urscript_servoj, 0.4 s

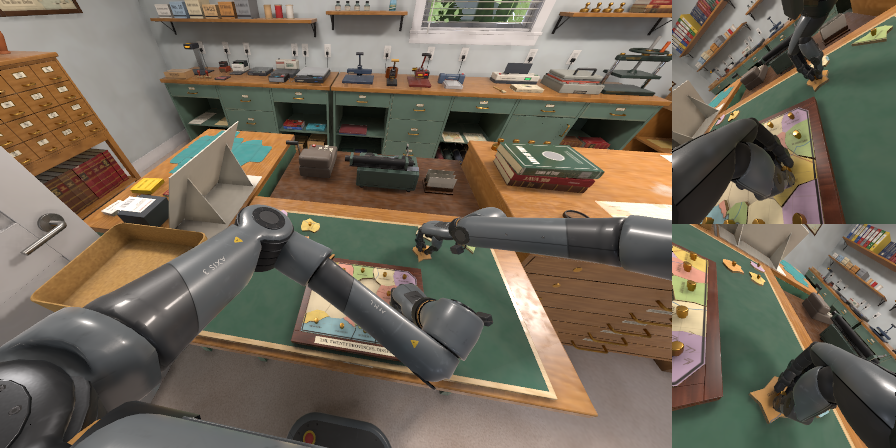R joints 83 61 -110 91 104 -16 -9, 638 -204 857, 1 0 -100, 71 71 1, 3, tips 17 37 123, 24 56 125, 6 56 124, -13 40 62. L joints 76 10 -98 105 44 -101 141, 407 -126 867, 1 0 -100, -91 -41 -1, 1, tips 16 -38 123, 24 -58 125, 6 -53 124, -14 -43 56. Torso joints 684. Base. Camera 130 13 1441, 70 11 -71, 15 -99 0
servoj([1.4399, 1.0704, -1.9183, 1.5888, 1.8153, -0.2714, -0.1518]) # right
rq_move(248) # right
set_thumb([0.017, 0.037, 0.123]) # right
set_index([0.024, 0.056, 0.125]) # right
set_middle([0.006, 0.056, 0.124]) # right
set_ring([-0.013, 0.040, 0.062]) # right
servoj([1.3276, 0.1763, -1.7128, 1.8302, 0.7666, -1.7617, 2.4532]) # left
rq_move(253) # left
set_thumb([0.016, -0.038, 0.123]) # left
set_index([0.024, -0.058, 0.125]) # left
set_middle([0.006, -0.053, 0.124]) # left
set_ring([-0.014, -0.043, 0.056]) # left
set_torso([0.684])
set_base([0.000, 0.000, 0.0000])

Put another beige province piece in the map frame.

servoj([1.4563, 1.0920, -1.9088, 1.6088, 1.8175, -0.2929, -0.1492]) # right
rq_move(255) # right
set_thumb([0.018, 0.045, 0.120]) # right
set_index([0.024, 0.051, 0.123]) # right
set_middle([0.006, 0.053, 0.123]) # right
set_ring([-0.013, 0.041, 0.057]) # right
servoj([1.3256, 0.1748, -1.7164, 1.8260, 0.7646, -1.7577, 2.4527]) # left
rq_move(241) # left
set_thumb([0.016, -0.035, 0.123]) # left
set_index([0.025, -0.061, 0.125]) # left
set_middle([0.006, -0.055, 0.124]) # left
set_ring([-0.013, -0.042, 0.056]) # left
set_base([0.000, 0.000, 0.0003])
